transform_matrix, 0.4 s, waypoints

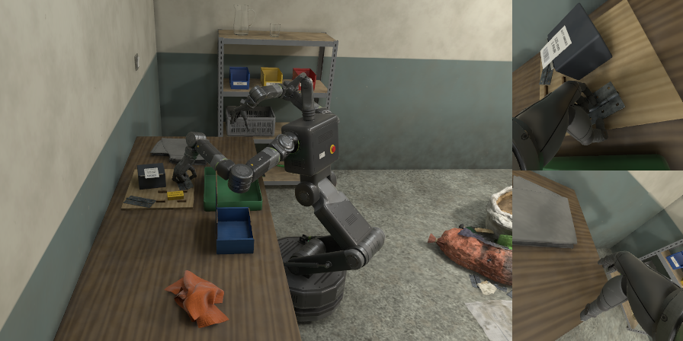R 468 52 142, 0 0 -100, 100 0 0, 96, tips 15 -12 123, 21 106 124, 4 106 125, -13 107 122, -28 104 102. L 363 551 17, -14 -25 -96, -47 -84 28, 19, tips 16 -24 107, 17 -71 107, 6 -45 63, -10 -42 57, -22 -42 51. Base. Camera -931 1708 967, 54 -71 -46, -78 -63 4
right matrix: 0.000 1.000 -0.003 0.468 1.000 0.000 -0.001 0.052 -0.001 -0.003 -1.000 0.142; gripper: 0.096; thumb: 0.015 -0.012 0.123; index: 0.021 0.106 0.124; middle: 0.004 0.106 0.125; ring: -0.013 0.107 0.122; little: -0.028 0.104 0.102
left matrix: 0.873 -0.467 -0.137 0.363 -0.487 -0.837 -0.249 0.551 0.002 0.284 -0.959 0.017; gripper: 0.019; thumb: 0.016 -0.024 0.107; index: 0.017 -0.071 0.107; middle: 0.006 -0.045 0.063; ring: -0.010 -0.042 0.057; little: -0.022 -0.042 0.051
base: 0.000 0.000 0.000

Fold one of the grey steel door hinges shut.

right matrix: 0.001 1.000 -0.003 0.468 1.000 -0.001 -0.002 0.053 -0.002 -0.003 -1.000 0.142
left matrix: 0.873 -0.482 -0.067 0.362 -0.487 -0.865 -0.121 0.550 0.000 0.139 -0.990 0.011; gripper: 0.024; thumb: 0.015 -0.019 0.107; index: 0.016 -0.074 0.107; middle: 0.006 -0.045 0.064; ring: -0.009 -0.041 0.056; little: -0.021 -0.042 0.051
